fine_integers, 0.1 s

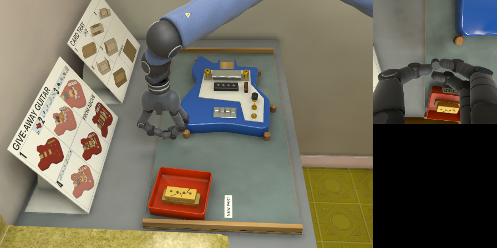R 899 -28 74, -1 0 -100, -96 -29 1, 5, tips 0 -17 159, 15 18 161, -15 3 158. Base. Camera 490 762 911, 29 -68 -67, -93 -35 -5
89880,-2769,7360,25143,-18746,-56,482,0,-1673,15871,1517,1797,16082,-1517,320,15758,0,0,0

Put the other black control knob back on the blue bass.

87586,-4820,10118,25169,-18684,-80,0,0,-1123,15562,1517,1122,15778,-1517,358,15767,6,2,-1
